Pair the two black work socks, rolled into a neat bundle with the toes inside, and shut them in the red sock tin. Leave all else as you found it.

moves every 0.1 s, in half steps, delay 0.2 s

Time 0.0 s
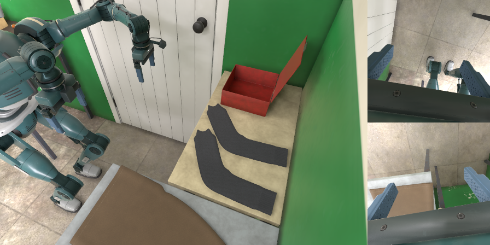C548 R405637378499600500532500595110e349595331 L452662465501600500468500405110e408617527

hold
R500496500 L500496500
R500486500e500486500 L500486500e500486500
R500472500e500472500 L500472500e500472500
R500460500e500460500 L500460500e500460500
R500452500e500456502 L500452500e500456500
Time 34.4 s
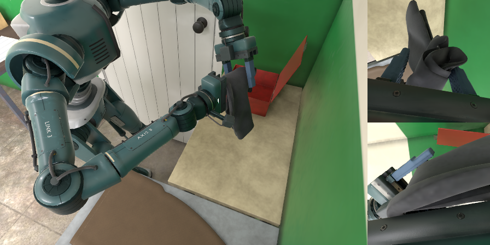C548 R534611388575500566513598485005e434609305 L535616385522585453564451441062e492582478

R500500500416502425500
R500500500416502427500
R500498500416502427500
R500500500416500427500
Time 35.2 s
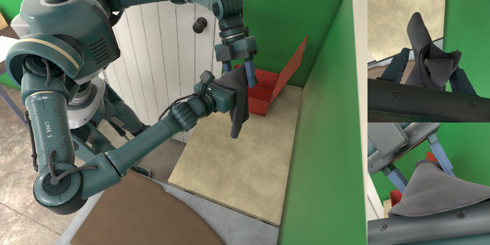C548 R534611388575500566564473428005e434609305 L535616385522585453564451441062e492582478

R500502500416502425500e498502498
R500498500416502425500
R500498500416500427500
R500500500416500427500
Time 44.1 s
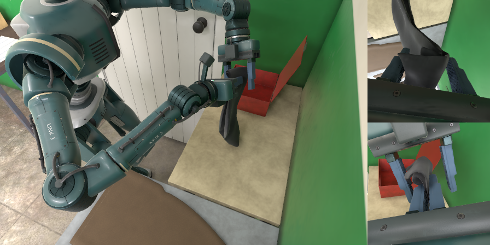C548 R534613388572529563569456442005e436612307 L533618383504577437574455450062e493590481

R498506498487500515500 L495502495487500513500
R500502500 L498502498495500505500
hold
L500500500
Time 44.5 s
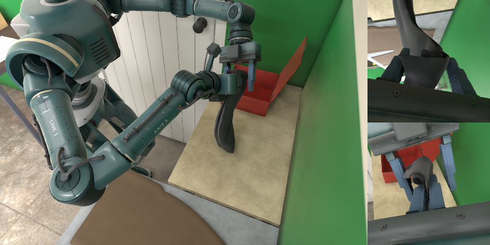C548 R533614387567545559574459447005e441609308 L533619383495569428580460456062e493596483

hold
hold
hold
hold
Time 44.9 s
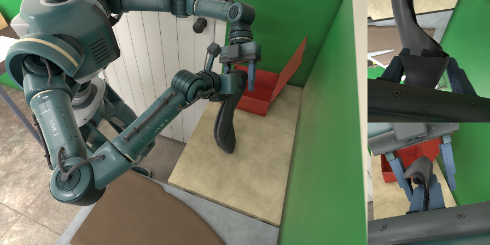C548 R533614387567545559574459447005e441608308 L532619383494569428580460456062e493596483

hold
hold
hold
hold
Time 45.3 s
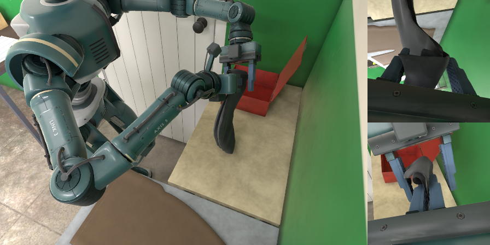C548 R533614387567545559574459447005e441609308 L532619383494569428580460455062e493596483

hold
R500500500470480474500
R500500500439460448500
R500500500426450435500
R500500500426448435500
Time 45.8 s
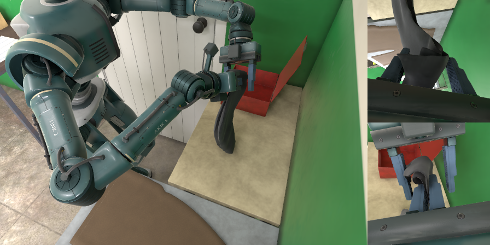C548 R533614387567545559573443461005e441608308 L532619382494569428580460455062e493596483

R500500500426448435500
R500500500426450435500
R500500500424450435500e499486496
R498500500424450433500
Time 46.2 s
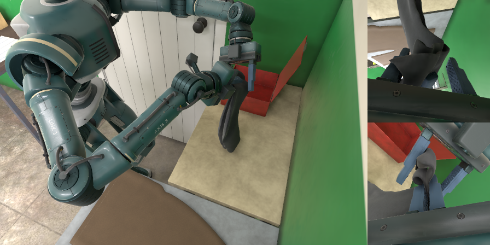C548 R533614387566545560539411524005e441607308 L532619382494569428580460455062e493596483

R500498500426450433500
R500500500426450433500
R500500500424450435500
R500500500424450435500
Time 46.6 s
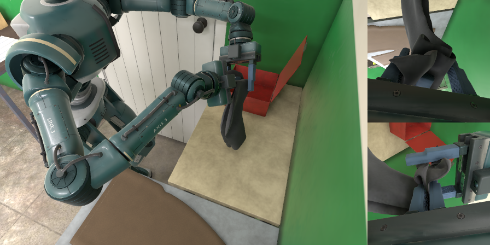C548 R533614387567545559480434572005e440605307 L532619382494569428580460455062e493596483

R500500502424450433500
R500500500426450433500
R498500500426450435500e497488497
R500500500424450435500
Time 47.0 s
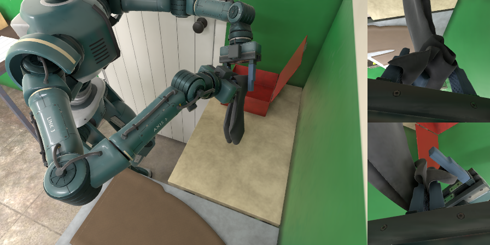C548 R533614388567545559434499575005e441604307 L532619382494569428580460455062e493596483

R500498500424450433500
R500500500424448433500
R500500500424448433500
R500500500426450435500
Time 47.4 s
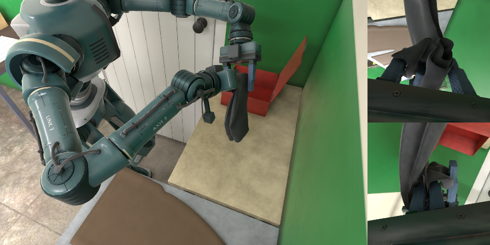C548 R533614387567545559430564531005e440602307 L532619383494569428580460455062e493596483

R500500500426450433500
R500500498426450433500
R500500500424450433500e500488498
R500500500429454438500
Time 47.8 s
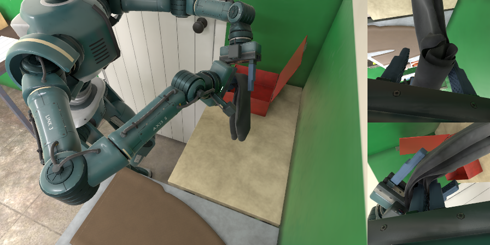C548 R533614387567545559469589467005e440601306 L532618382494569428580460455062e493596483

R500498500454470461500
R500498500482488485500
R500500500497496497500
hold
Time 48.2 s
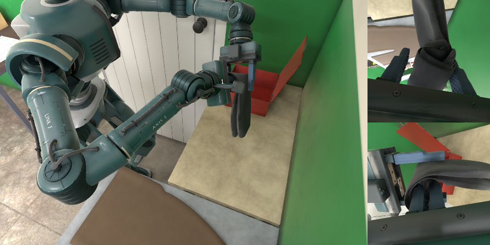C548 R533614387567546559512571431005e440599306 L532618383494569428580460456062e493596483

hold
hold
hold
hold
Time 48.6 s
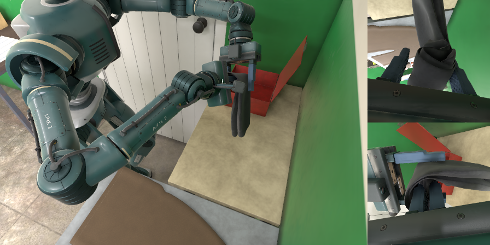C548 R533614387566545559513571431005e440600306 L532619382494569428580460455062e493596483

hold
hold
hold
hold
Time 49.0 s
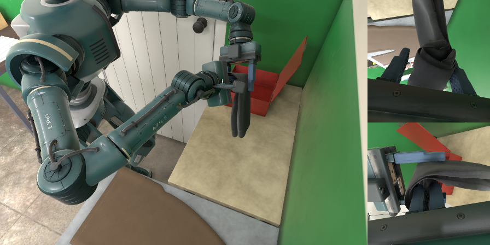C548 R533614387566545559513571431005e440600306 L532619382494569428580460455062e493596483

hold
hold
hold
hold
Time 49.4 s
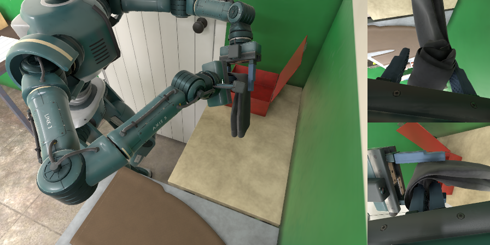C548 R533615387566545559513571431005e440600306 L532619382494569428580460455062e493596483

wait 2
R500496502508500490500 L502498502508500490500
R502492502516500482500 L505496503516500482500
R502492502520500477500 L505494503520500479500
R502492500520500477500 L505496505520500479500e499462494
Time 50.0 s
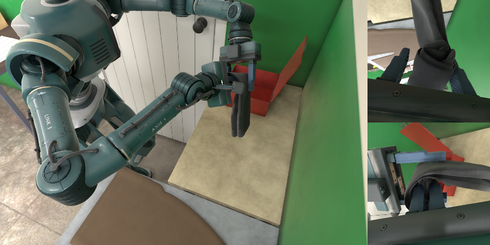C548 R533614388568540561516573434005e439600306 L533618383498572430578458454062e493596483

R500494502520500477500 L506496507521500477500
R500492502519500475500 L506494507521500477500
R502492502521500475500 L505494505520500477500
R502492502520500479500 L505494503518500480500
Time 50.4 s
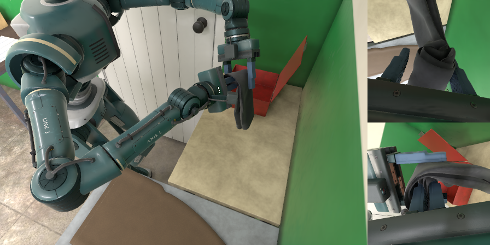C548 R534612388573520565528578445005e435604305 L534617384510581442571453447062e493588481

R500496502511500487500 L502496502511500487500
R500498500505500495500
hold
hold
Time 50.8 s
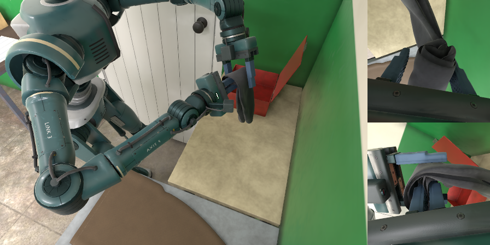C548 R534611388575504566538580453005e434610305 L535616384520585451565451442062e492583479

hold
hold
hold
hold
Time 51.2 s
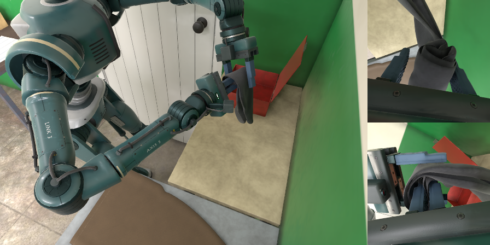C548 R534611388575503566538580453005e434610305 L535616384520585451565451442062e492583479

hold
hold
hold
hold
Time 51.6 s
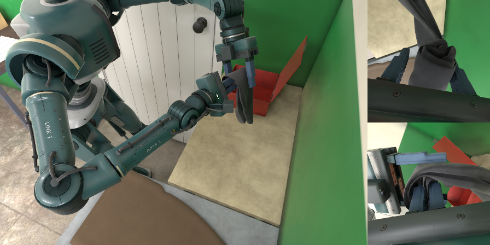C548 R534611388575503566538580453005e434610305 L535616384520585451565451442062e492583479

R498488502505498495500 L500490502505498495500
R497478503503498485500 L499480504508498492500
R496482501471498461500 L498482502
R498494502437500440500 L500494500502500498500
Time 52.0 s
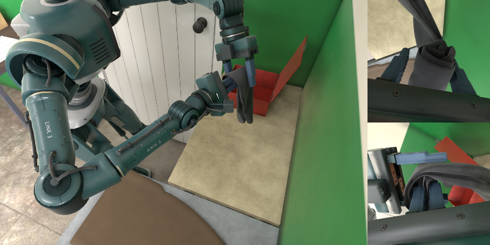C548 R534610388575500567540580455005e434609305 L535615385522585453565451442062e492582479

R500498502422502427500
R500500500420504426500
R500500498418504426500
R500500500418504426500
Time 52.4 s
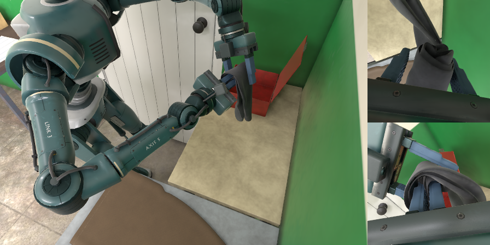C548 R534608388574497567565530430005e434609305 L535614385524586454564450441062e492580478

R500498500418502426500
R500500500418502426500
R500500500418504426500
R500500500418504426500
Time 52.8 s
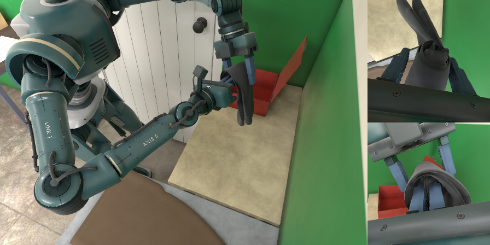C548 R533608388574497567561461431005e434610305 L535614385524586454564450441062e492580478

R500498500418504426500
R500498500418504426500
R500500500418504426500
R500500500423502429500
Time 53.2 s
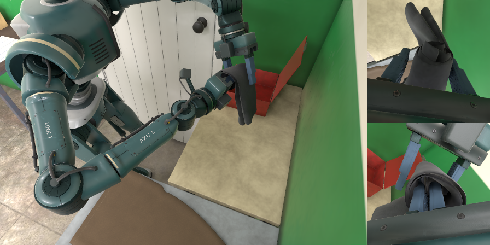C548 R534608388574498567515403480005e433610305 L535614385524586454564450441062e492580478

R500500500451502456500
R500500500480502482500
hold
R500500500500500500500
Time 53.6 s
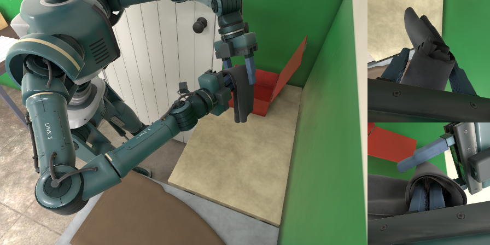C548 R534608388574497567476406523005e433611305 L535614385524586454564450441062e492580478

hold
hold
hold
hold
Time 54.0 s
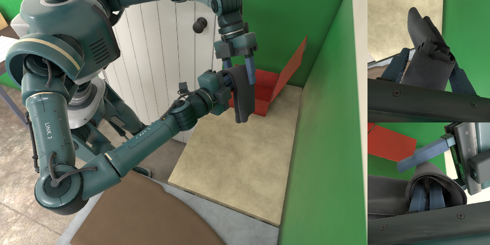C548 R534608388574497567476406524005e433610305 L535614385524586454564450441062e492580478

hold
hold
hold
hold
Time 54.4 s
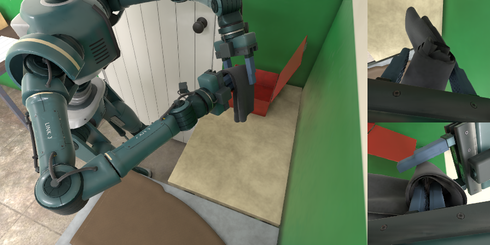C548 R534608388574497567476406523005e433610305 L535614385524586454564450441062e492580478

hold
hold
hold
hold
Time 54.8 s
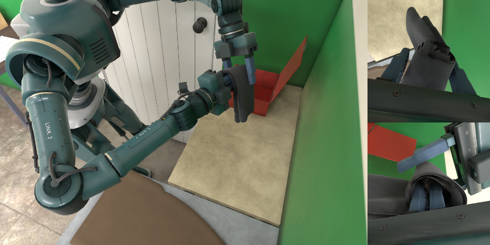C548 R534608388574497567476406523005e433610305 L535614385524586454564450441062e492580478

hold
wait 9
R500500500467500471500 L503500503503500497500
R500500500436502443500 L506500507505500495500
R500500500423504431500 L508500507505500495500
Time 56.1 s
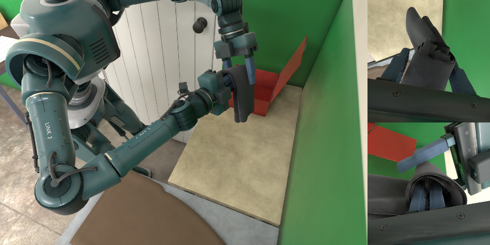C548 R534608388574497567476406523005e433610305 L535614385524586454564450441062e492580478

R498498502428504432500e499518506 L508502508505500495500
R500498502441504448500e502504502 L508500507505500495500
R500502500462502466500e505464493 L505500503
R500498498472500474500 L502500502502500498500
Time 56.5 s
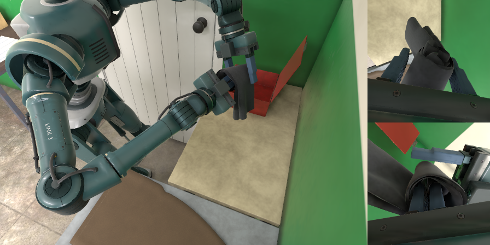C548 R533608388574497567442447562005e433613306 L536614386527586457562450439062e492579478

R500500498474500477500 L503502503
R500500500474502477500 L503500503502500498500
R500500500474502477500
R500502500462502466500 L505500503503500497500
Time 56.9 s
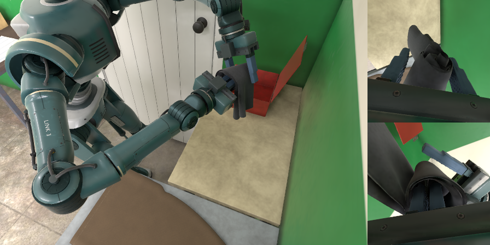C548 R533608388574497567434477572005e434607305 L537614387529586458561450439062e491579478

R500498500441502446500 L508500507505502495500
R500500500426504433500 L508500507505502495500
R500500500421504430500 L508500507505500495500
R500500500441502446500 L507500505505500495500
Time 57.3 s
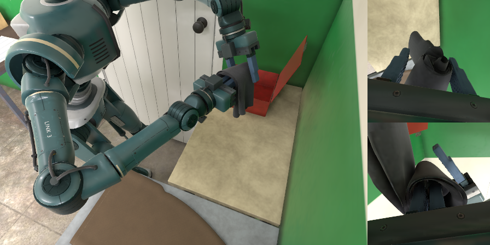C548 R533608388574497567434516573005e434609305 L538614388531586460559450437062e491578478

R500498498472502474500 L503500503
R500500500
L500500500500500500460
L500500500500500500460
